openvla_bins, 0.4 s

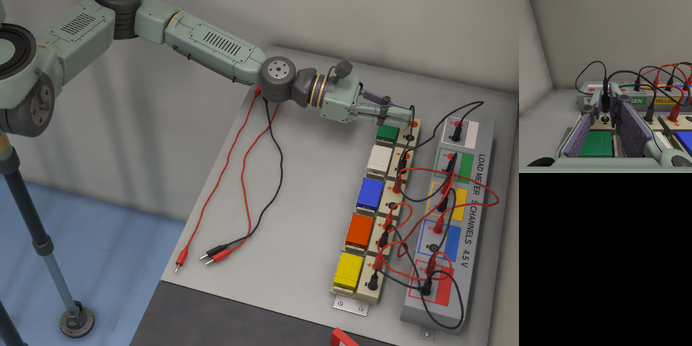R 269 -112 1384, 95 28 -14, -30 74 -61, 12. Base. Camera 1084, -1 -64 -77

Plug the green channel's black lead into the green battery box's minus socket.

136 133 131 128 128 128 21 128 128 128
